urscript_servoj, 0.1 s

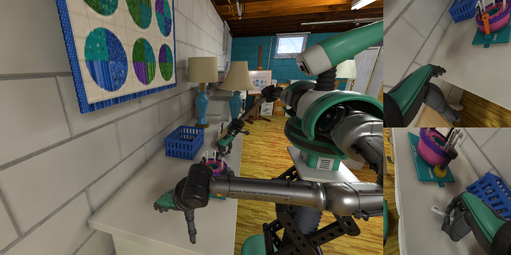R joints 92 71 -122 121 59 -27 20, 390 -185 11, -1 0 -100, 71 70 0, 0, tips 17 36 106, 19 53 108, 7 44 64, -10 41 58, -21 40 52. L joints 30 90 -36 92 116 -54 -48, 445 456 136, 0 1 -100, -77 63 1, 96, tips 15 17 120, 21 -111 122, 4 -112 123, -12 -112 118, -28 -109 99. Torso joints 355. Base. Camera 303 800 548, 28 -90 -34, -96 -29 -1
servoj([1.6033, 1.2376, -2.1330, 2.1189, 1.0305, -0.4728, 0.3443]) # right
rq_move(255) # right
set_thumb([0.017, 0.036, 0.106]) # right
set_index([0.019, 0.053, 0.108]) # right
set_middle([0.007, 0.044, 0.064]) # right
set_ring([-0.010, 0.041, 0.058]) # right
set_little([-0.021, 0.040, 0.052]) # right
servoj([0.5317, 1.5764, -0.6353, 1.6094, 2.0246, -0.9479, -0.8314]) # left
rq_move(0) # left
set_thumb([0.015, 0.017, 0.120]) # left
set_index([0.021, -0.111, 0.122]) # left
set_middle([0.004, -0.112, 0.123]) # left
set_ring([-0.012, -0.112, 0.118]) # left
set_little([-0.028, -0.109, 0.099]) # left
set_torso([0.355])
set_base([0.000, 0.000, 0.0000])

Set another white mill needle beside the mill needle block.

servoj([1.6173, 1.2598, -2.1052, 2.1423, 1.0804, -0.5087, 0.3053]) # right
set_thumb([0.018, 0.040, 0.104]) # right
set_index([0.020, 0.050, 0.106]) # right
set_middle([0.007, 0.045, 0.063]) # right
set_ring([-0.010, 0.041, 0.057]) # right
servoj([0.5318, 1.5750, -0.6351, 1.6082, 2.0236, -0.9485, -0.8316]) # left
set_middle([0.004, -0.111, 0.123]) # left
set_ring([-0.013, -0.112, 0.119]) # left
set_base([0.000, 0.000, 0.0001])
